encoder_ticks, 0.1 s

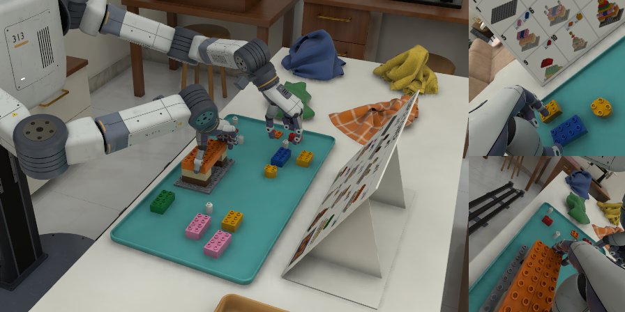R joints 76 16 -78 73 99 -63 -39, 571 58 62, -3 2 -100, 0 100 2, 96, tips 16 -23 117, 21 121 116, 5 120 119, -13 109 121, -28 105 102. L joints 62 31 -52 78 42 -73 31, 711 208 70, 0 0 -100, -100 5 0, 30, tips 15 -15 124, 15 -78 125, 6 -44 74, -10 -40 66, -21 -39 59. Torso joints 599. Camera 1073 -1005 800, -32 78 -53, 92 39 2
2910,2233,1158,2880,3178,1326,1600,96,16,-23,117,21,121,116,5,120,119,-13,109,121,-28,105,102,2757,2406,1457,2931,2529,1213,2405,30,15,-15,124,15,-78,125,6,-44,74,-10,-40,66,-21,-39,59,599

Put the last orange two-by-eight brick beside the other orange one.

2923,2234,1164,2884,3181,1313,1608,96,14,-29,113,21,124,113,5,124,114,-13,121,113,-28,117,93,2743,2395,1451,2925,2512,1227,2415,30,15,-15,124,16,-78,125,7,-44,74,-10,-40,66,-22,-39,59,599
